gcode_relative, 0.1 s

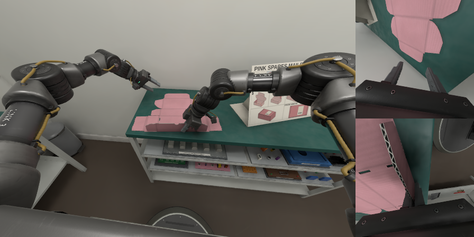R 511 20 22, -4 42 -91, -99 -11 -1, 3. L 762 218 97, 37 -64 -67, 11 75 -65, 60. Base. Head 6 46. Camera 130 9 484, 70 7 -71, 11 -99 0

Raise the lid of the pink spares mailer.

T1 G91 G1 X-2.3 Y0.7 Z4.3 A0.8 B-1.2 C-0.9 S0.3
T2 G91 G1 X0.8 Y-4.2 Z-0.2 A0.0 B0.0 C-1.3 S59.7
